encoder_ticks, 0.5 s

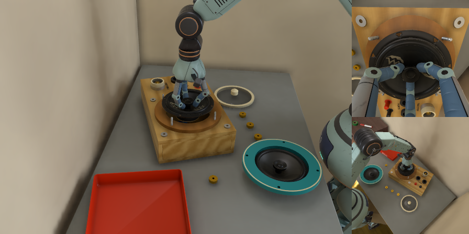R joints -8 33 95 -1 48 8, 527 71 133, 0 0 -100, 100 0 0, 29, tips 0 -22 146, 20 11 146, -20 12 146. Torso joints 318. Base. Camera 318 918 688, 23 -78 -58, -96 -28 1
1962,2428,3124,2040,2592,2141,29,0,-22,146,20,11,146,-20,12,146,318,0,0,2048

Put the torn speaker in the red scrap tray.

1911,2376,3060,2036,2709,2193,14,0,5,131,-15,-9,120,14,-7,122,318,0,0,2048
